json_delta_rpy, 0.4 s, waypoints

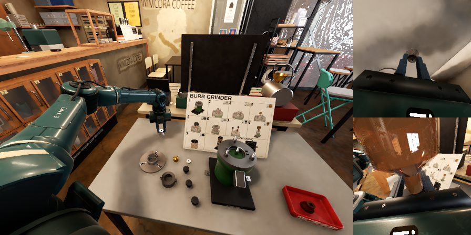R 478 -300 313, 17 98 1, 98 -17 0, 42. L 545 381 66, 0 0 -100, 65 -76 0, 24. Base. Head 29 35. Camera 107 42 530, 72 39 -57, 48 -88 0

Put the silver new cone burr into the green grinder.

{"right": {"position": {"x": -0.2, "y": -0.1, "z": 0.5}, "rotation": {"roll": 0.1, "pitch": 0.0, "yaw": 0.0}, "grip": 0.29}, "left": {"position": {"x": -13.9, "y": -94.1, "z": 88.8}, "rotation": {"roll": 0.2, "pitch": 0.2, "yaw": -23.4}, "grip": 0.13}, "base": {"forward": 0.0, "left": -0.3, "turn_left": 0.0}, "head": {"pan": -0.1, "tilt": -0.1}}
